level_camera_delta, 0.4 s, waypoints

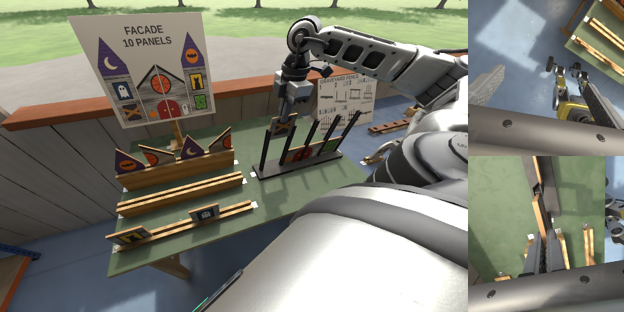R 155 278 427, 0 100 0, 31 -1 -95, 5. L -481 -8 11, 0 100 0, 80 0 60, 110. Base. Head -37 47. Camera 552, 0 73 68, 100 0 0

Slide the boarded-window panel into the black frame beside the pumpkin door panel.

R500604500500500500495 L500500500 B500500500
